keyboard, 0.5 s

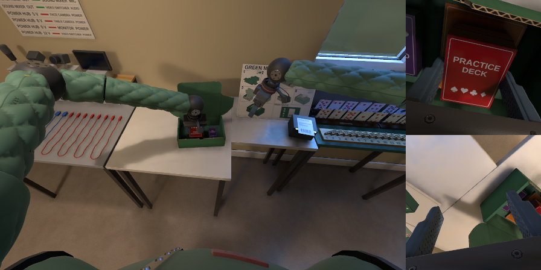R 242 541 600, -18 98 8, -59 -5 -81, 80. L -42 704 607, -1 99 14, -100 0 -7, 66. Base. Head 0 50. Camera 753, 0 77 64, 100 0 0

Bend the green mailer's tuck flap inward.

R> a49 r78 w52 k1 q14 l4 x8 L> r37 s5 z14
